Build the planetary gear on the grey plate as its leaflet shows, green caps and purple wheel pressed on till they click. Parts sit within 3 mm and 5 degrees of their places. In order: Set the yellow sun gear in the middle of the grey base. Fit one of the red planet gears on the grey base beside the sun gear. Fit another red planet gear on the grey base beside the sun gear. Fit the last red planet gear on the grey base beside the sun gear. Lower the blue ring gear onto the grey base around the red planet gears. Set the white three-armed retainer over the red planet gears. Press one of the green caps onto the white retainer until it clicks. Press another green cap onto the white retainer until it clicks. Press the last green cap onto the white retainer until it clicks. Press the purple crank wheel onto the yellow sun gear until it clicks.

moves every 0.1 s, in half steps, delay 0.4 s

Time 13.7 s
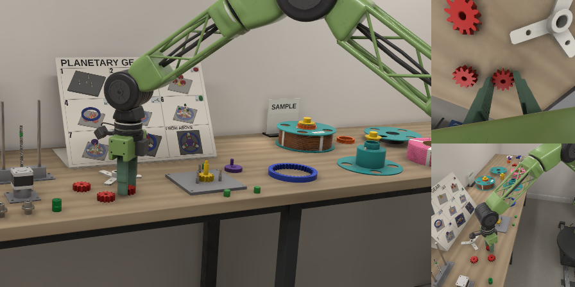C515 R453631622500600500528500596039e545506588

R507448504
R538442518500496500500
R567456533500492500500
R586462542500490500500
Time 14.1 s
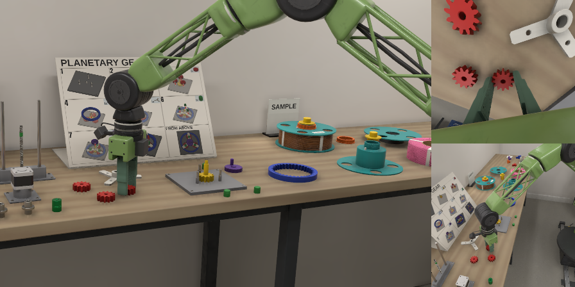C515 R453631622500600500528500596039e545507588

R592468544500488500500
R593472545499488499500
R593470545499488499500
R592472544501488499500
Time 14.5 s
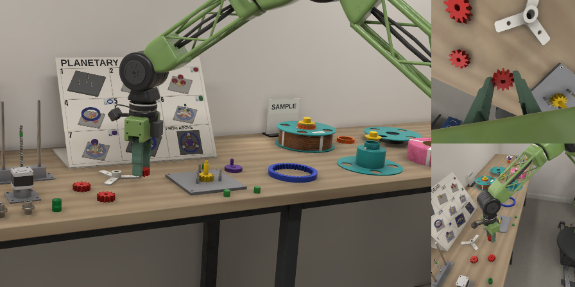C515 R463619627500600500524500597039e552497589

R592472544501488499500
R592470544500488500500
R589476544499490499500
R570508535500492497500
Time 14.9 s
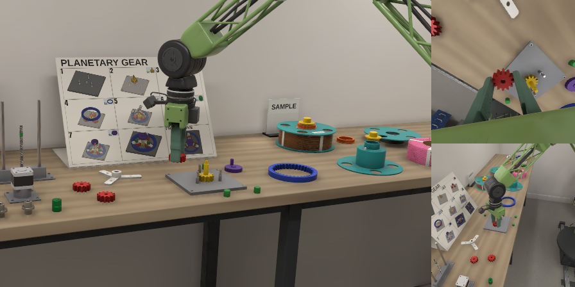C515 R483613636499600500515501599039e566484594

R547544523501494499500
R523560513
R507552504
R500536500
